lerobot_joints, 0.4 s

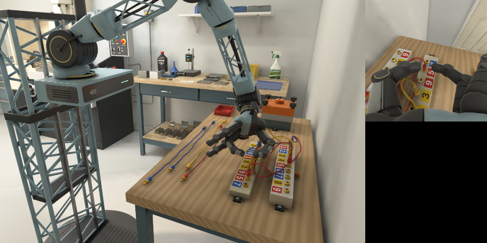R joints -5 61 18 98 99 -81 67, 735 -35 978, 14 -88 -45, -99 -16 2, 24, tips 0 -24 158, 30 125 156, 0 23 160, -30 125 157. Torso joints 649. Base. Camera 775 -762 1350, -32 88 -35, 94 34 0
{"j1.pos": -5.0, "j2.pos": 60.7, "j3.pos": 17.6, "j4.pos": 97.9, "j5.pos": 98.7, "j6.pos": -81.1, "j7.pos": 67.4, "grip.pos": 16, "thumb_x.pos": 0.0, "thumb_y.pos": -24.3, "thumb_z.pos": 158.2, "index_x.pos": 30.3, "index_y.pos": 125.2, "index_z.pos": 156.5, "middle_x.pos": 0.0, "middle_y.pos": 22.7, "middle_z.pos": 160.3, "ring_x.pos": -30.3, "ring_y.pos": 124.9, "ring_z.pos": 156.8, "t1.pos": 648.8, "forward.pos": 0.0, "left.pos": 0.0, "turn_left.pos": 0.0}

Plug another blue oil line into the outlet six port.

{"j1.pos": -5.9, "j2.pos": 56.8, "j3.pos": 19.7, "j4.pos": 99.3, "j5.pos": 101.7, "j6.pos": -82.7, "j7.pos": 65.5, "grip.pos": 15, "thumb_x.pos": 0.0, "thumb_y.pos": -24.0, "thumb_z.pos": 158.1, "index_x.pos": 30.3, "index_y.pos": 125.0, "index_z.pos": 156.7, "middle_x.pos": 0.0, "middle_y.pos": 22.9, "middle_z.pos": 160.2, "ring_x.pos": -30.3, "ring_y.pos": 124.6, "ring_z.pos": 156.9, "t1.pos": 648.9, "forward.pos": 0.0, "left.pos": 0.0, "turn_left.pos": 0.0}
